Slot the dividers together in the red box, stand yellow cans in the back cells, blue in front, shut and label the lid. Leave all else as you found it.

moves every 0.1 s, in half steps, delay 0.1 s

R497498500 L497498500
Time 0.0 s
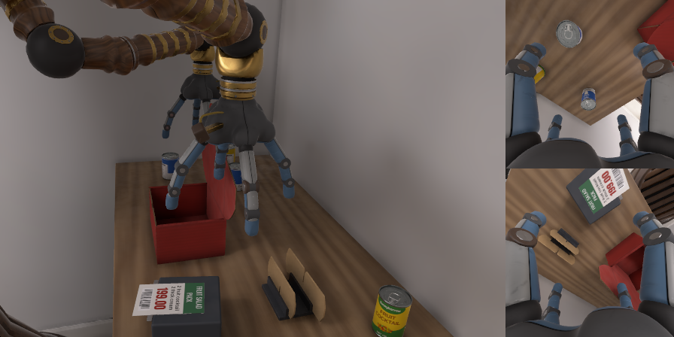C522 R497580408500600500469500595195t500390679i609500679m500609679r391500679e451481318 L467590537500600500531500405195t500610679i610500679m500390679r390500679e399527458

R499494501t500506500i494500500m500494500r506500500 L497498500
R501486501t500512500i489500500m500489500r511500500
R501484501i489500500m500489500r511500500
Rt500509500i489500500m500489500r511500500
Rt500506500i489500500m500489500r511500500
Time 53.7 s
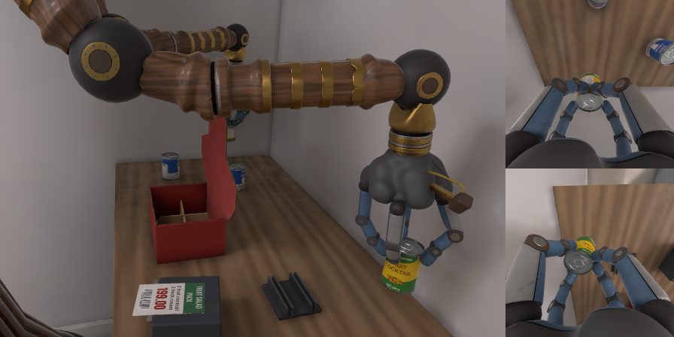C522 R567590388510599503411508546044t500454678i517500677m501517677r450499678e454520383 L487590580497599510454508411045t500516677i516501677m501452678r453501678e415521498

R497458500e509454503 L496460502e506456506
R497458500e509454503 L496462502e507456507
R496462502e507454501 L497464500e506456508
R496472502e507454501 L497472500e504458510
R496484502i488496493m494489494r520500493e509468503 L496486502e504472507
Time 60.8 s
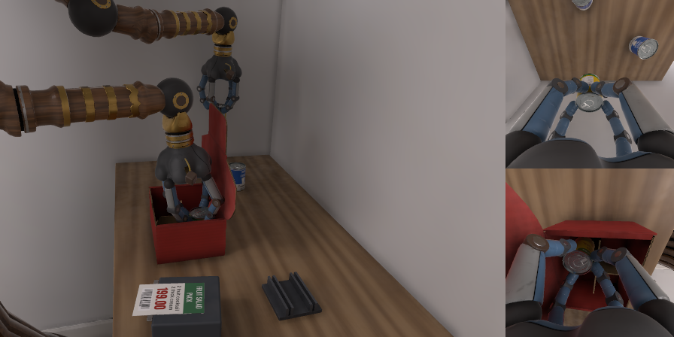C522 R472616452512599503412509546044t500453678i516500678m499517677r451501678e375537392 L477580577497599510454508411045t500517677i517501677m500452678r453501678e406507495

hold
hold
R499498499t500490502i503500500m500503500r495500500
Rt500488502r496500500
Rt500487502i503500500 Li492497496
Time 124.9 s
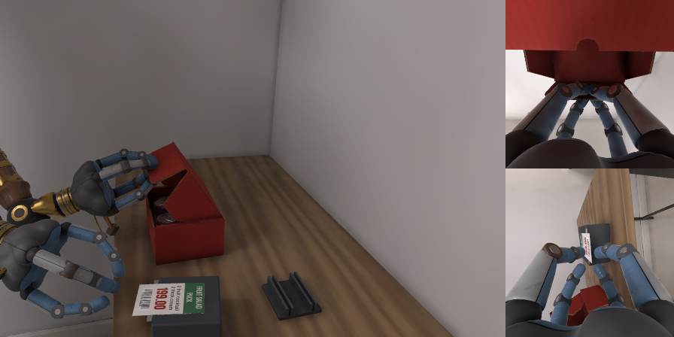C522 R446613383594531486489567574032t500474679i525500678m500526679r474500679e296540357 L449589455589465530502566575004t500508678i511498679m499485676r486498677e320547481

hold
hold
hold
R511506500 L494494500497498511500t500492495i489501493m504505497r508504496
R524514498 L487488499493498521500t500499499i498500499m501501499r501501499
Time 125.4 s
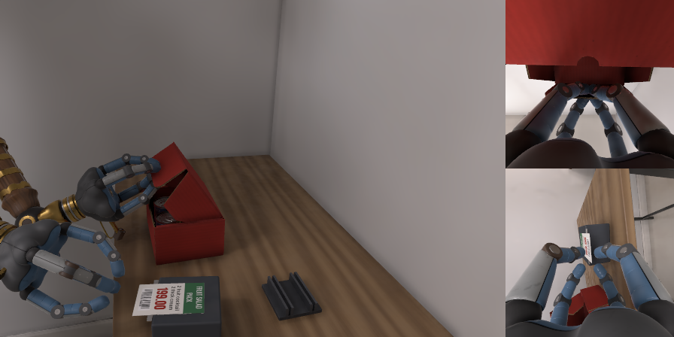C522 R446613383594531486489567574032t500474679i525500678m500526679r474500679e296540357 L450590456588462529503566575004t500509679i511499679m499485676r485498677e328545477

R527516498497500500500 L484482499492498526500t500501500i501500500m500499500r499500500
R528514497 L484476499492500526500t500502500i502500500m500498500r498500500
R528512497 L486472500492500523500t500502500i502500500m501498500r498500500
R527504498 L486472500493500521500t500502500i502500500m501497500r497500500
R525500497 L483474498493500521500t500510500i509501500m501491501r491501501
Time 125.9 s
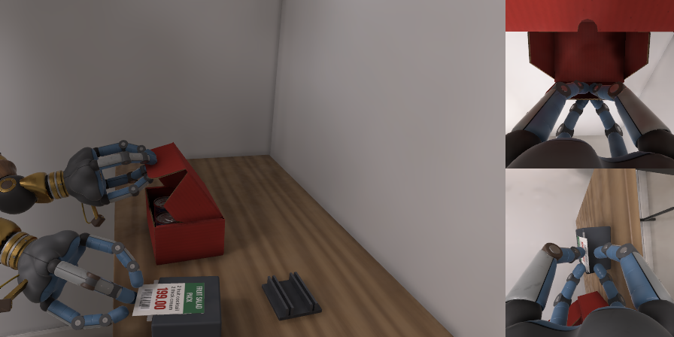C522 R455617381594531486489568573032t500474679i525500678m500526679r474500679e305543360 L447585455594487532485570570010t500512679i514498680m498482676r483497677e304549486

R525498497 L474474495493500521500t500515500i514501499m502482502r484502501
R517498497 L463472490492500520500t500519500i518501499m502474501r481502501
L452472484493500519500t500519500i519501500m501477501r480502501
L452472484493500519500t500519500i520501501m500481501r481501501
L460470490493500521500t500519500i520500501m500483501r481501501e471498516
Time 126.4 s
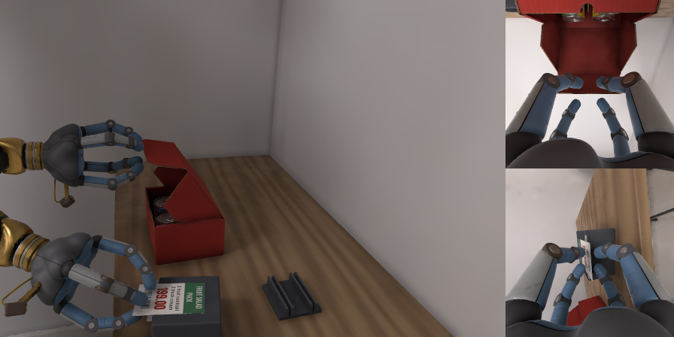C522 R460617381594531486489568573032t500474679i525500678m500526679r474500679e307544361 L437578451594509532471570565063t500537679i536500679m500454678r459500679e290549491

L479466496492498526500t500518500i519500500m500483501r481500500
L499462501489498529500t500518500i519500500m500482501r480500500
L509458505488500533500t500514500i515500500m500486500r485500500
L511458505488500533500i510500500m500493500r492500500
L514460505488500533500m500499500r499500500
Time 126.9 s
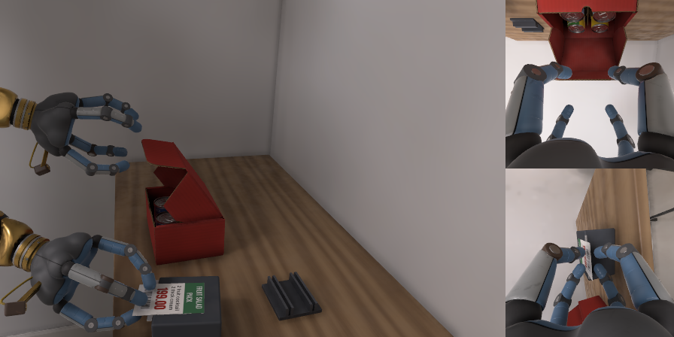C522 R460617381594531486489568573032t500474679i525500678m500526679r474500679e308544361 L436570451588535530453566559108t500561679i560500679m500433679r435500679e289549492

L519460507489500534500m500502500r503500500
L520462508489500534500m500504500
L520462508488498533500m500504500
L521466509487498534500
L524472509488500536500
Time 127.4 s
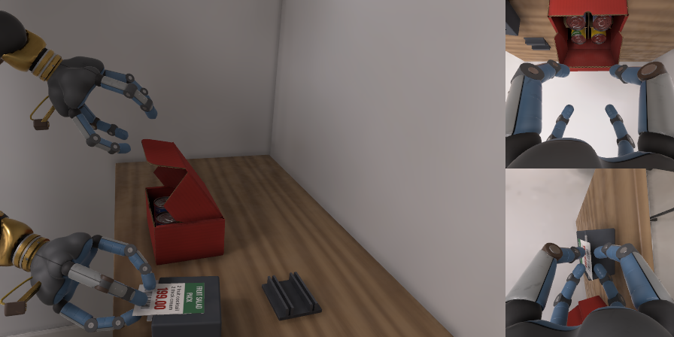C522 R460617381594531486489568573032t500474679i525500678m500526679r474500679e307544361 L441560453570567524432552552107t500563679i563500679m500436679r437500679e308549486

L527484512489500534500
L531498513489500534500
L533506515487500534500
L534510516487498534500
L534512516489498534500
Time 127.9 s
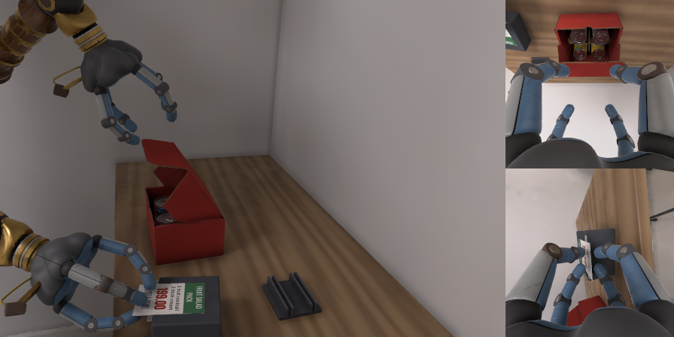C522 R460617381594531486489568573032t500474679i525500678m500526679r474500679e307544361 L450561456544588515418533547106t500563679i563500679m500437679r437500679e332544482

L536512515489500534500
L534512513487500534500
L536512515488500533500
L524508512491500524500
hold
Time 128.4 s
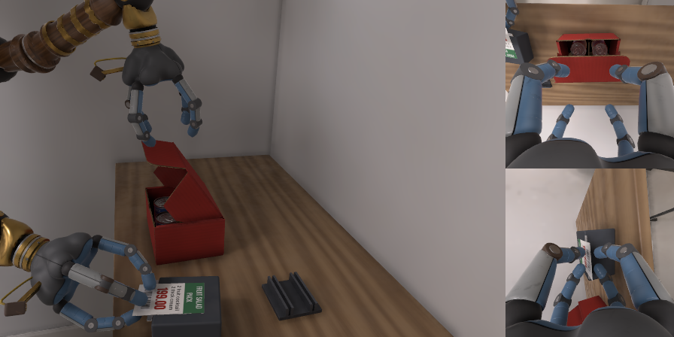C522 R460617381594531486489568573032t500474679i525500678m500526679r474500679e307544361 L458565458518598507412513545106t500563679i563500679m500437679r437500679e351536480

hold
L494496500
hold
hold
L500500503
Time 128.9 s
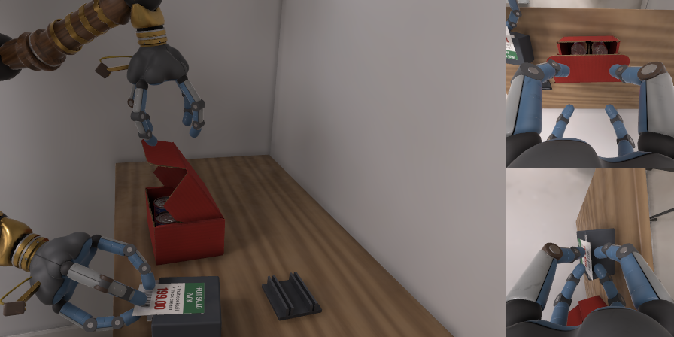C522 R459617381594531486489568573032t500474679i525500678m500526679r474500679e307544361 L458565459515599506411511545106t500563679i563500679m500437679r437500679e354534480

L500500503
hold
hold
L496502502
L496524499499500504500
L496546499496498507500
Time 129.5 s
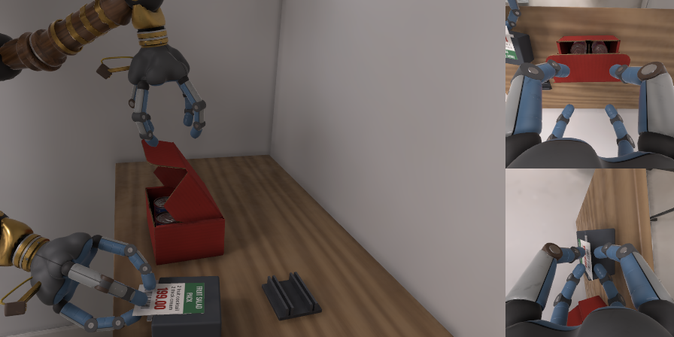C522 R460617381594531486489568573032t500474679i525500678m500526679r474500679e307544361 L459565459515599506411511545106t500563679i563500679m500437679r437500679e354535480

L496552499496498507500
L496550499496498507500
L496546499
L494540500499500501500
L489534497
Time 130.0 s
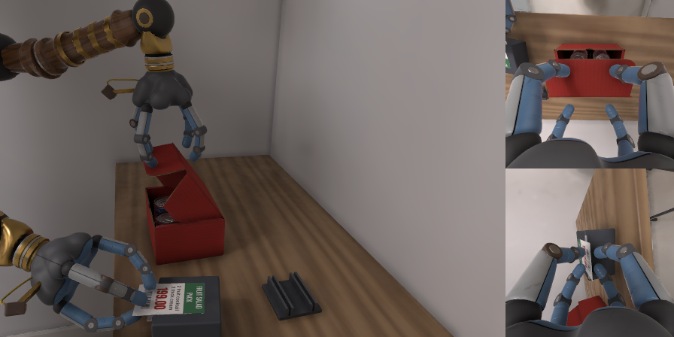C522 R460617381594531486489568573032t500474679i525500678m500526679r474500679e307544361 L458579458509600503410506543106t500563679i562501679m500437679r437500679e354535481

L482530496501500496500
L483530495504500490500
L489532497504500487500
L496536502505500486500i500498500
L502536504505498486500i500498500
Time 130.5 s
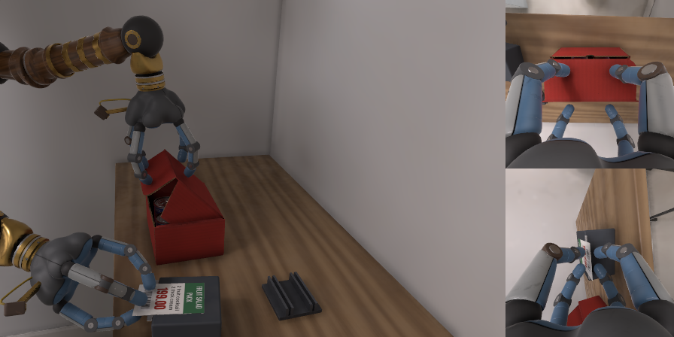C522 R459617381594531486489568573032t500474679i525500678m500526679r474500679e307544361 L455589457515599505411511544106t500563679i563501679m500437679r437500679e345539481

L507534507503498494500
L513530507500500500500
L511528505i499498500
L506528506501500496500
L496524502504500490500
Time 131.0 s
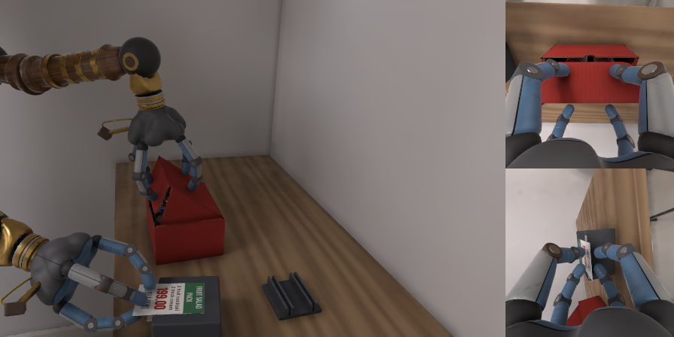C522 R460617381594531486489568573032t500474679i525500678m500526679r474500679e307544361 L458597458518598506411513544107t500563679i564500679m500437679r437500679e345539482

L487520499504500487500i498499500
L484516496503500491500
L484514496501500496500t500499500
L490510499500500497500m502502500r502502500
Li498499500m503503499
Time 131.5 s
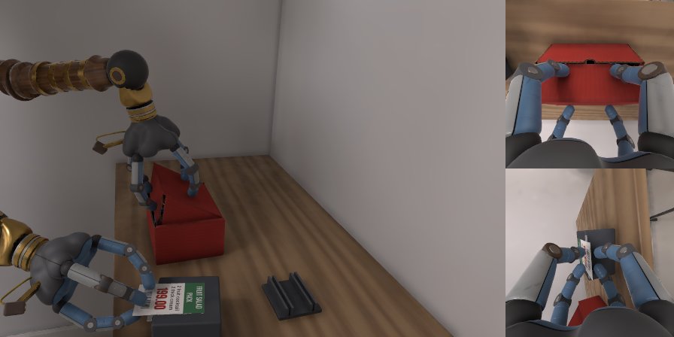C522 R459617381594531486489568573032t500474679i525500678m500526679r474500679e307544361 L457602457526596509412519544109t500564679i564500679m498435679r435498679e339542482

Lt500496499i495500499m502505499r505502499
Lt500493498i490500498m502510498r510502498
Rt500503499i498500500m500498500r502500500 L494502500t500489498i485500497m502515497r516502497
Rt500505499i496500500m500495500r504500500 L490502499499500504500t500491499i488499498r515502498
Rt500505500r504500500 L487502499497500509500i493498499m502510499r510502499
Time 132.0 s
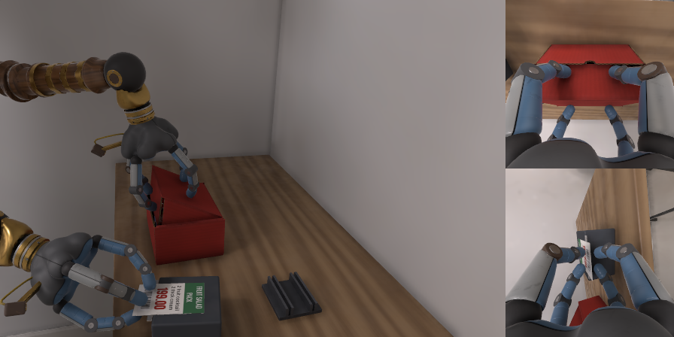C522 R460617381594531486489568573030t500476679i525500678m500525679r475500679e307544361 L456602457526596509412520544100t500558678i557501678m498439678r439498678e339542482

Rt500504500i496500500m500495500r504500500 L484504499496500510500t500497500i497497500m503507500r508503500
Rt500504500i496500500m500495500r505500500 L483506498496500513500i499497501m503506500r506504500
Rt500505500i496500500m500495500 L479508496496500513500t500501500i501498501m504505500r505505500
Ri496500500m500495500r505500500 L479512496497500511500t500501501i501498501m505505500r505506500
Rt500504500i495500500m500495500r505500500 L477514495496500510500m506505500
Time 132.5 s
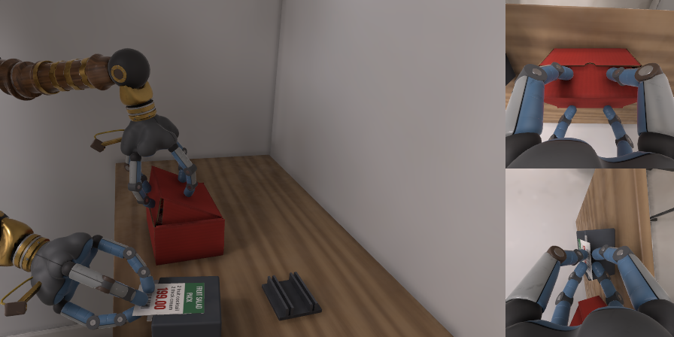C522 R460617381594531486489568573015t500483679i519500679m500518679r481500679e307544361 L454602456521598507411516543098t500556678i555500678m495438678r438495679e340541482

Rt500505500i495500500m500495500r505500500 L476514496496500513500i501500500r505505500
Ri495500500m500494500r505500500 L476516496495500514500t500503500i504501500m504502500r503504500
Ri495500500m500494500r505500500 L476520496496500513500t500506500i507501500m505500500r501505500
Rt500499500i495500500m500496500r501500500 L479524496497500511500t500506500
Rt500503498i496500498m500495497r504500498 Lm508502501r503511500
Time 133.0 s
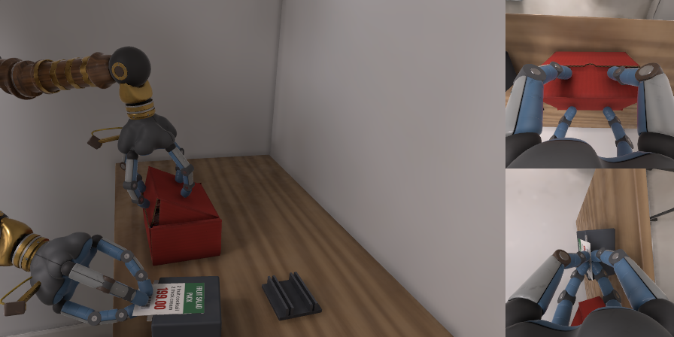C522 R459617381594531486489568573006t500487679i514500680m500512680r486500680e307544361 L452602455517598506411513543106t500560679i560500679m491435678r434491678e341541482

Rt500508496i490500494m500489493r511500494 Lm510503501r505513501
Rt500513493i485500490m500483489r517501490 L499500501500500500500m512504501r506515501
Rt500513493i483500489m500482488r518501489 Lm513504501r507516501
L494502500m512504500r506512500
Ri485500490 Lm510503500r506509499
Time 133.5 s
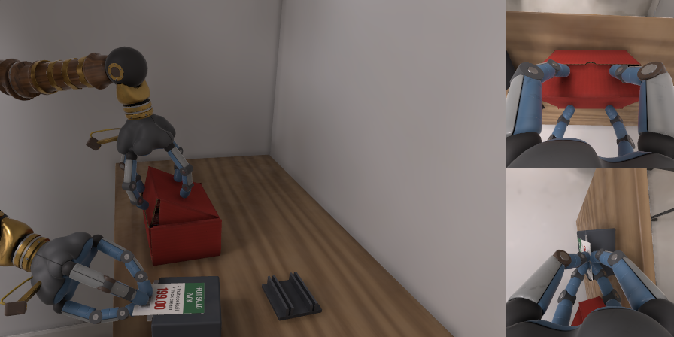C522 R460617381594531486489568573002t500489678i511500678m500511679r488499679e307544361 L453601455520598507411515543106t500562679i563500679m498437679r435499679e340542482

hold
Lr506507499
L487510499497500506500
R494502500 L486514500497500509500m504502500r504504500
L484518499496500510500
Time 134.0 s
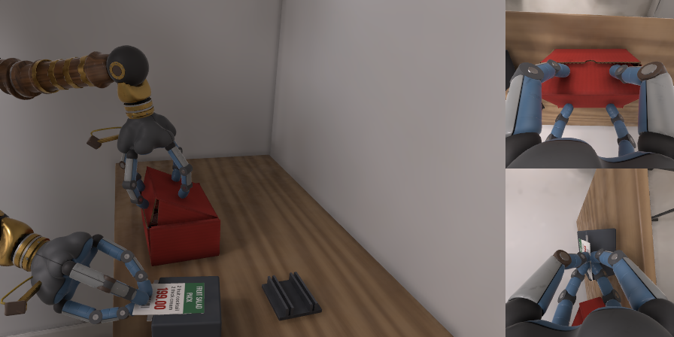C522 R460617381594531486489568573002t500489678i511500678m500510679r488499678e307544361 L453601455519598506411514543105t500562679i563500679m503437679r438503679e340541482

L482522499497500511500m503503500r504504500
R494504500 L480526500496500513500m503503501r505504500
L479530499496500513500m503504501r506504500
R496504502500500503500 L479534499496500513500
R499500501500500500500 L500500503500500500500m504506501
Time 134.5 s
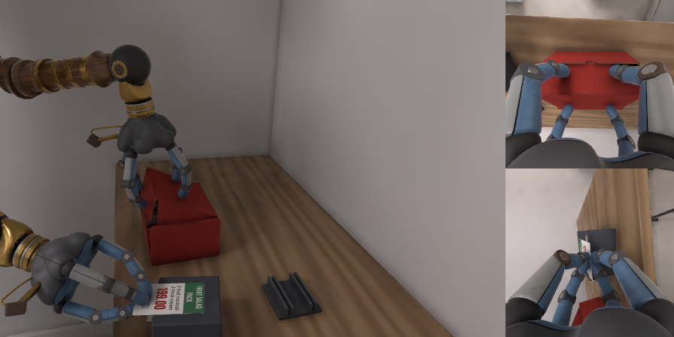C522 R460617381594530486489568573002t500489678i511500678m500510679r488499679e308544361 L452601455517598505410513542108t500562679i563500679m501435679r435500678e341541482

Ri485499490m499483489r517503489
Lm502506500r507504500
L494500500m499503499r504501500
R497500500 Lm498502499r503500500
Lm498501499r503499500
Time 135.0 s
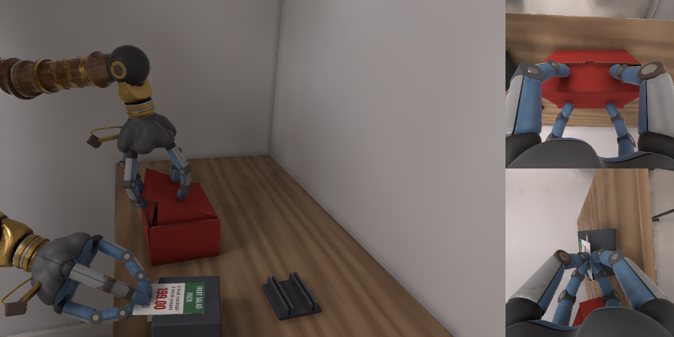C522 R460617381594530486490568573002t500489678i511500678m500510678r488499678e308544361 L452601455518598506411514543104t500562679i563500679m504439680r439504679e341541482

Lm498500500r503499500
L494504500m498498500r502498500
L493510499499500504500m498497500
L492512500r502498500
Ri485499491r517501489 L493510499497500503500r501498500
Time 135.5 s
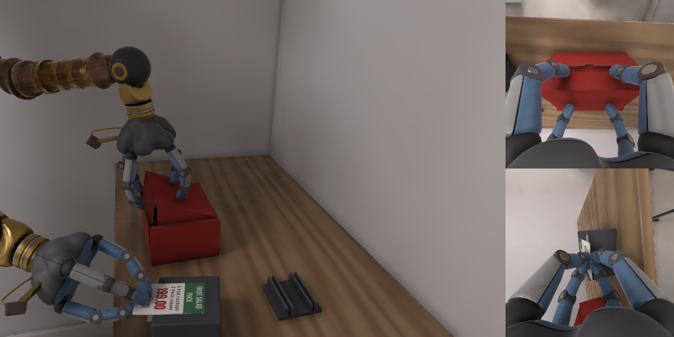C522 R460617381594530486490568573002t500489678i511500678m500510678r488499678e308544361 L451602455515599506410511543105t500562679i563500679m500438679r439502679e341541482

L492510500497500503500r501498500
L490508499497500506500r501498500
L490508499
L491510497497500503500r501499499
L489510497497500503500r501500499
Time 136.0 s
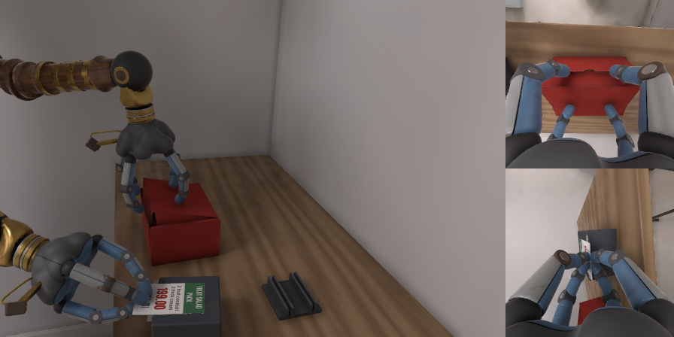C522 R460617381594530486490568573002t500489678i511500678m500510678r489499678e308544361 L450604455513599505410509542106t500562679i563500679m499437679r438499679e342541482

L489508497497500503500
L489508497r500501500
L490510499500500503500
L490510499m502501500
L490510499499500501500r500501500
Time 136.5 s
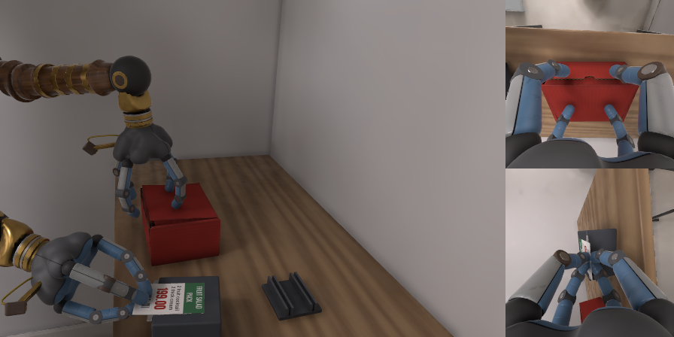C522 R460617381594530486490568573002t500489678i511500678m500510678r489499678e308544361 L448607454511599504410508542107t500562679i563500679m499436679r438499678e341541482

L490510499m502502500r499501500
Ri486499491m498484490 L493510499
L494510500m501502500
L494510500
L494512500r500501501
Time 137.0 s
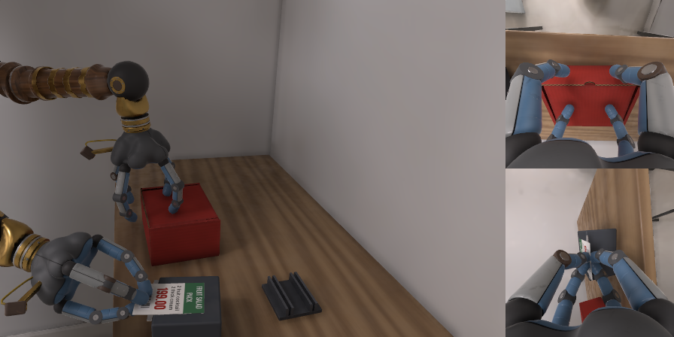C522 R460617381594530486490568573002t500489678i511500678m500510678r489499678e308544361 L447609454511599504410508542106t500562679i563500679m500437679r437500678e340542482

L494512500m501502500
Lr500500501
L496512502
hold
Lm501502501
R499496501 L494506503t500497500i497500500m500504501r503499501
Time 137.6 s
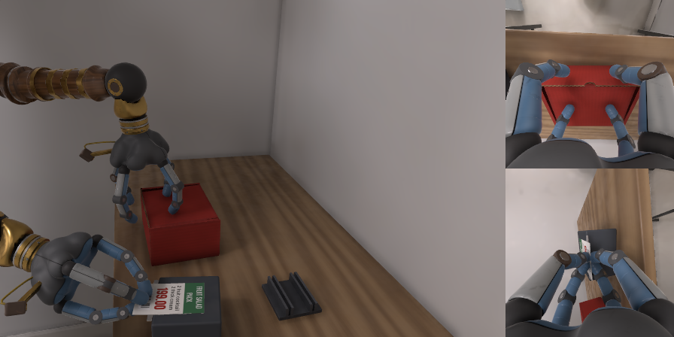C522 R460617381594530486490568573002t500489678i511500678m500510678r489499678e308544361 L447610453512599505410509542106t500562679i563500679m500437678r437501678e339542482

R499482501 L496486504t500491500i491500500m500509500r509499500
R499466501 L502466510t500488500i488500500m500512500r512500500
R503454503t500509494i489498494m498487492r514501491 L515452522499500504500t500488500i488500500m500512500r512500500
R506448503t500507496i492498496m499489494r511501493 L519456535497500506500t500488500i488500500m500512500r512500500
R511440503 L526462545496500507500t500488500i489500500m500512500r512500500
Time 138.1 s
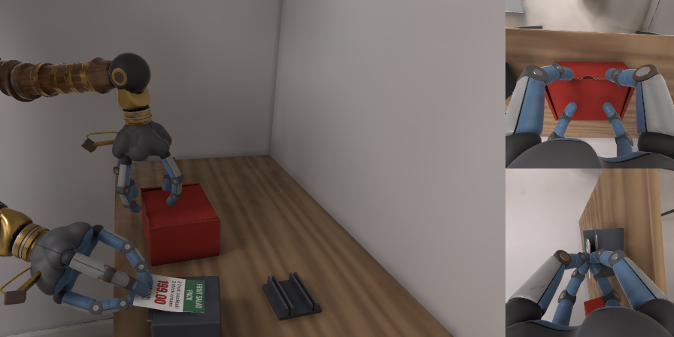C522 R461609381594531486489568573001t500489678i511500678m499510678r489500678e304543362 L448603457510599504410507542081t500550679i551500679m500449679r449500679e342541483

R513434504t500508496r512501493 L534464552497500509500t500488500i488500500m500512500r512500500
R510434507 L535466556499500507500t500488500i488500500m500512500r512500500
R506440514 L534468554497500506500t500488500i488500500m500512500r512500500
R497458535500498500500 L532468556497500506500t500488500i488500500m500513500r513500500
R489476561500494500500 L531466554499500507500t500488500i488500500m500513500r513500500
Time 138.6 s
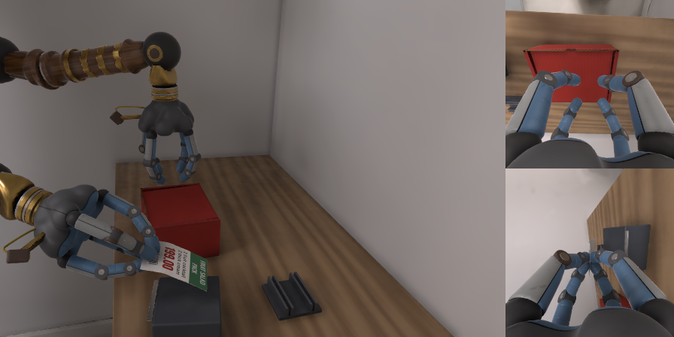C522 R464593383594531486489568573002t500489678i511500678m500510679r489499678e302543361 L458594471503600501409502542045t500531679i534500679m500466679r466500679e354535486

R486490581499492499500 L532466556499500507500t500488500i488500500m500513500r513500500
R487496595500490497500m498490494r513501492 L531470549497500506500t500494500i488500500m500506500r511500500
R485500602501490499500 L516482529t500496499i494500499m500507499r507500499
R485500602500490500500 Li498500499m500503499r503500499
R484498601500490500500 Lt500494497i495500496m500508496r506500496
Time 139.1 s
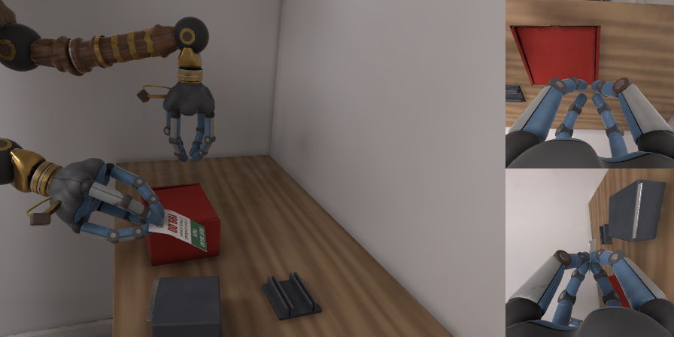C522 R461591405595531493484568572002t500489678i511500678m500510678r489499678e305544362 L465587482498600499409499542020t500519679i519500679m500479679r481500680e363530489

R485498599501490501500 Lt500499500i498500500m500502500r501500500
R487498601501490501500 Lt500497499i494500498m500506498r506500498
R487500601500490500500 Lt500495497i490500495m500510495r510500495
R485500599500490500500 Lt500490495i485500492m500515491r516500491
R485498599501490501500i492498496r514501492 L499498501t500503502i504500503m500496502r496500502
